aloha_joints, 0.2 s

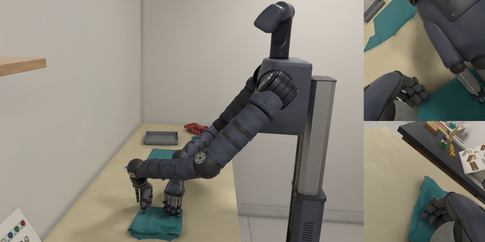R joints 35 10 -73 74 -114 43 135, 405 117 23, 0 11 -99, 0 99 11, 44, tips 15 17 125, 21 76 125, 4 77 125, -12 77 122, -28 79 109. L joints 40 20 -52 58 -106 64 107, 538 116 23, 0 10 -100, 0 100 10, 45, tips 15 -17 124, 21 -77 125, 4 -77 126, -12 -77 122, -28 -79 109. Torso joints 849. Base. Camera 203 1395 726, 15 -96 -24, -99 -16 3
[0.690, 0.351, -0.906, 1.006, -1.852, 1.125, 1.859, 0.47, 0.015, -0.017, 0.124, 0.021, -0.077, 0.125, 0.004, -0.077, 0.126, -0.012, -0.077, 0.122, -0.028, -0.079, 0.109, 0.606, 0.176, -1.273, 1.286, -1.987, 0.751, 2.363, 0.46, 0.015, 0.017, 0.125, 0.021, 0.076, 0.125, 0.004, 0.077, 0.125, -0.012, 0.077, 0.122, -0.028, 0.079, 0.109, 0.849, 0.000, 0.000, 0.000]

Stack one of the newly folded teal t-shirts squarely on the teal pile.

[0.689, 0.340, -0.906, 0.979, -1.849, 1.114, 1.839, 0.47, 0.014, -0.016, 0.124, 0.021, -0.077, 0.125, 0.003, -0.077, 0.126, -0.012, -0.077, 0.121, -0.028, -0.079, 0.109, 0.601, 0.168, -1.273, 1.258, -1.976, 0.741, 2.337, 0.46, 0.015, 0.017, 0.125, 0.022, 0.077, 0.126, 0.004, 0.077, 0.125, -0.012, 0.077, 0.122, -0.028, 0.079, 0.109, 0.849, 0.000, 0.000, 0.000]
